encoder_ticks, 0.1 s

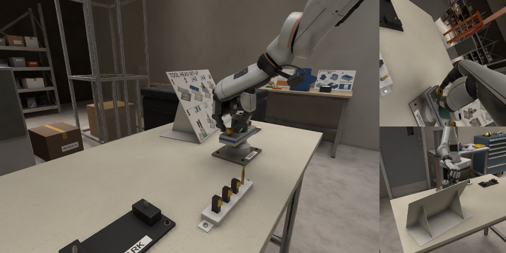R joints 55 27 100 50 36 -126, 523 -497 112, 8 -34 -94, 99 15 3, 9, tips 21 45 176, 22 87 178, 9 64 89, -15 61 79, -31 60 72. Torso joints 538. Base. Camera 417 90 296, 36 -88 -30, -93 -38 0
2675,2355,3186,2614,2453,618,9,21,45,176,22,87,178,9,64,89,-15,61,79,-31,60,72,538,0,0,2048

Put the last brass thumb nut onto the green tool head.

2674,2354,3186,2611,2454,620,11,21,44,176,22,88,178,9,64,89,-14,60,80,-30,59,72,538,0,0,2048
